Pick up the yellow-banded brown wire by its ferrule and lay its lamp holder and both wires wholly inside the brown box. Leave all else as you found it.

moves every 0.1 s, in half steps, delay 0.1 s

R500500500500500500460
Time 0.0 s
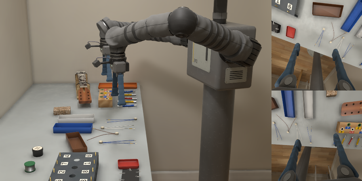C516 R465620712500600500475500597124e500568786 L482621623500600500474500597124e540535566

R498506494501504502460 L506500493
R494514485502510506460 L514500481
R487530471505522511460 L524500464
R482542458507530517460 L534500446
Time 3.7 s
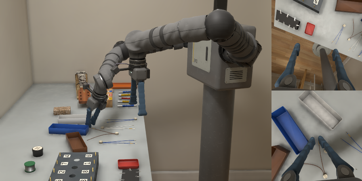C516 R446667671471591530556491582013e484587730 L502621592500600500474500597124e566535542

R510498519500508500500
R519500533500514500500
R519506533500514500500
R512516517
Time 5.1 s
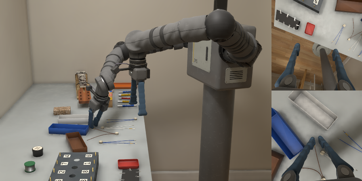C516 R449670676473591532561491578013e484588733 L502621592500600500474500597124e566535542

R504496498
R503506497
R504514498
R502514499
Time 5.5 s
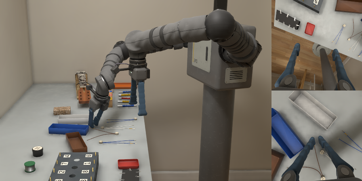C516 R449670675473591532561491578013e484588733 L502621592500600500474500597124e566535542

hold
R500500500
R502492499
R504492498
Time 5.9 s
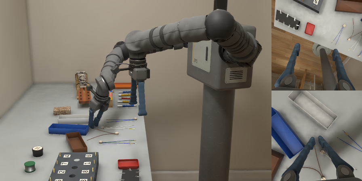C516 R449670675473591532561491578013e484588733 L502621592500600500474500597124e566535542

R506496498
R504506498
R502514499
R500514500
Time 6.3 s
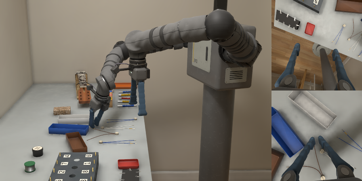C516 R450670675473591532561491578013e484588733 L502621592500600500474500597124e566535542

hold
R500500500
R500490500498500496500
R497490497489498489500
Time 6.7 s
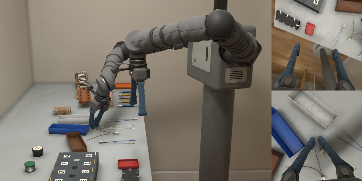C516 R450670675474591531561491578013e484588733 L502621592500600500474500597124e566535542

R491492495476498480500
R487498495467498473500
R484500494462498468500
R486500493462498468500
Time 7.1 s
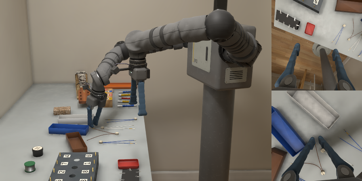C516 R448669674486598517560495580013e485589740 L502621592500600500474500597124e566535542

R488498492463498470500
R491500495474498481500
hold
hold
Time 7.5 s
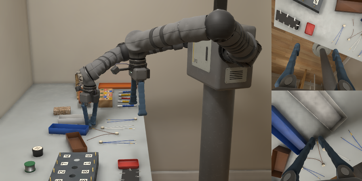C516 R446669673499600500558500581013e486592746 L502621592500600500474500597124e566535542

hold
R500498500500500500500
hold
hold
R500508500
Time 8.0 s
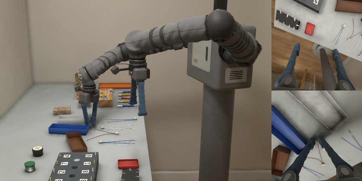C516 R446669673500600500558500581013e486592746 L502621592500600500474500597124e566535542

R502516499
R502522499
R502520499
R502514499
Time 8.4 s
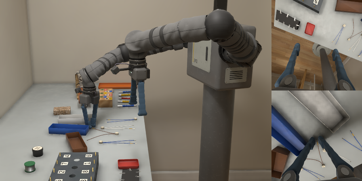C516 R447672673500600500558500581013e487593745 L502621592500600500474500597124e566535542

hold
R500506500500500500493
R500506500500500500493
R500506500500500500493
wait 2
R500504500500500500495
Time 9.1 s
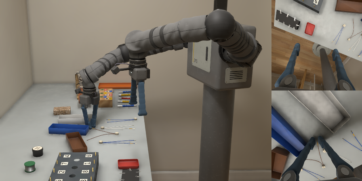C516 R447672673500600500558500581002e487593745 L503621592500600500474500597124e566535542

hold
hold
hold
R500504500
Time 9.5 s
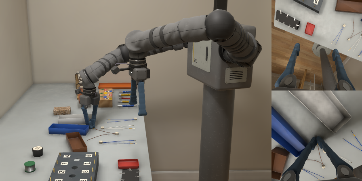C516 R447672673500600500558500581000e487593745 L502621592500600500474500597124e566535542

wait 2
R502494499
R504484498
R506466498
R506456498
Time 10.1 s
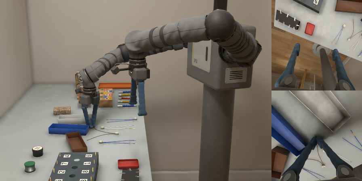C516 R447669673500600500558500581000e486592745 L502621592500600500474500597124e566535542

R505456496
R503464497
R503478497
hold
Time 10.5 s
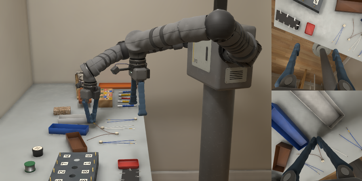C516 R448663672499600500558500581000e486589746 L502621592500600500474500597124e566535542

hold
hold
R507492497
R514484492
R524470485500498500500
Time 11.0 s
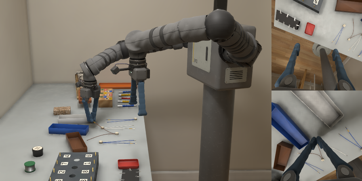C516 R449662671500600500558500581000e485588746 L502621592500600500474500597124e566535542

R533460480500496500500
R543450473500494500500
R553442466499492498500
R565438459499490498500
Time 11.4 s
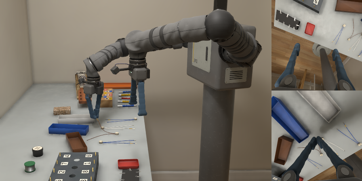C516 R454656668499600500556501583000e484583746 L502621592500600500474500597124e566535542

R572432454499488498500e492464477
R575432452502484499500e492464471
R573436451502482499500
R565438453500478500500
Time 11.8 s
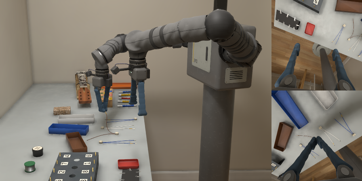C516 R466644661499600500550501587000e483577742 L502621592500600500474500597124e566535542

R555442455500474500500
R541442459499470503500
R527440462499466503500
R512438467499462503500
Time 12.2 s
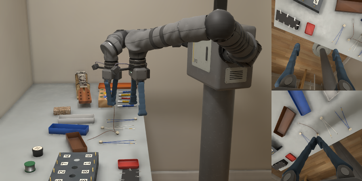C516 R475634653498600499536501593000e482571736 L502621592500600500474500597124e566535542

R498434470500460504500
R485432474498458505500
R479428476498458505500e500478480
R472428480498456505500
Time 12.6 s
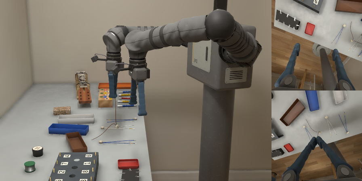C516 R475623648496600498512503599000e482565732 L502621592500600500474500597124e566535542

R471428478499456507500
R466432476499456507500
R463438470499456509500
R454444463498456510500
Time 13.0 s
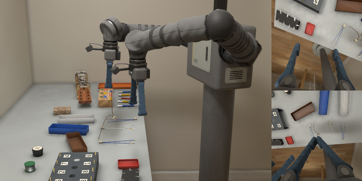C516 R469610643493600495483504598000e482562728 L502621592500600500474500597124e566535542

R449450457498456510500
R439458450498458512500e505510446
R434466443499458513500
R426474438497458514500
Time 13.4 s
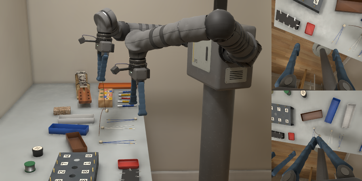C516 R461602637489599492461503592000e483562719 L502621592500600500474500597124e566535542

R421480434498458516500
R422486435497462514500
R430490439497466514500
R440490447497472514500
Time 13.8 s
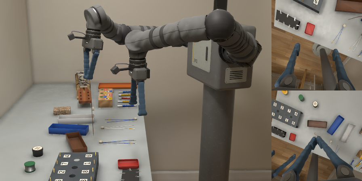C516 R446599624485598487438500579000e486564705 L502621592500600500474500597124e566535542

R449492457497476512500
R460494467498482510500
R470494476497486508500
R483496486
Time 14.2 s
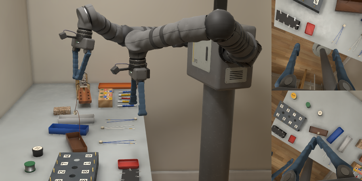C516 R440598618482597485429498571000e489563697 L502621592500600500474500597124e566535542

hold
R497500497
hold
R500502500501500502500
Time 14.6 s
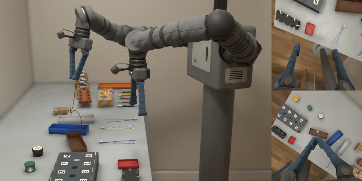C516 R438597617481597483428497569000e489563696 L502621592500600500474500597124e566535542

R500500500
hold
hold
hold
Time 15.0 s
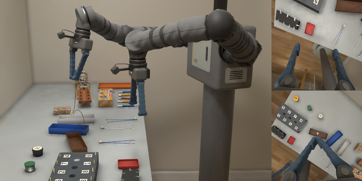C516 R438597617480597484428497569000e489563696 L502621592500600500474500597124e566535542

hold
hold
hold
hold
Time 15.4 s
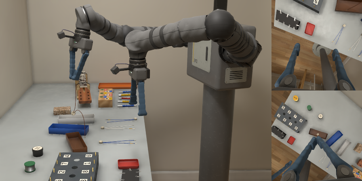C516 R438597617480597484428497569000e489563696 L502621592500600500474500597124e566535542

hold
hold
hold
hold
